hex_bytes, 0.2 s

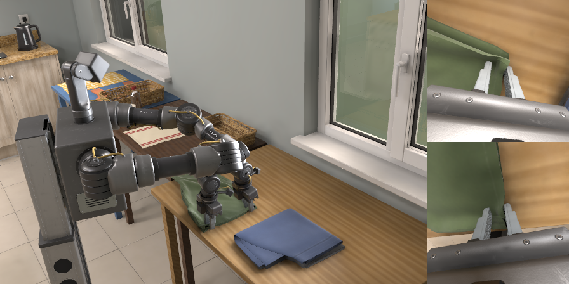R -95 1061 1496, -6 99 9, 54 11 -83, 25. L 64 1060 1597, 13 97 21, 54 11 -83, 25. Base. Camera 1836, -3 43 90, 100 8 0

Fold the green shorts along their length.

800800800800800800C82800800800800800800C82800800800
